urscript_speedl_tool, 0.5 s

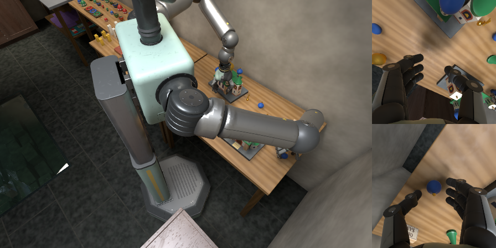R 476 1018 494, 0 100 0, -100 0 3, 51, tips 0 -35 145, 23 33 147, 0 33 147, -23 33 146. L 162 893 848, 0 100 0, 96 0 -29, 43, tips 0 31 145, 23 -30 147, 0 -30 146, -23 -30 146. Base. Camera 1865, -4 82 56, 100 5 0

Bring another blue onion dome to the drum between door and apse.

speedl(in_tool([0.000, -0.001, 0.043, 0.00, 0.00, 0.00]), a=5) # right
rq_move(190) # right
set_thumb([0.000, 0.010, 0.000]) # right
set_index([0.000, -0.011, 0.000]) # right
set_middle([0.000, -0.011, 0.000]) # right
set_ring([0.000, -0.009, 0.000]) # right
speedl(in_tool([0.000, 0.000, 0.000, 0.00, 0.00, 0.00]), a=5) # left
rq_move(167) # left
set_thumb([0.000, 0.000, 0.000]) # left
set_index([0.000, 0.000, 0.000]) # left
set_middle([0.000, 0.000, 0.000]) # left
set_ring([0.000, 0.000, 0.000]) # left
set_base([0.000, 0.000, 0.000])
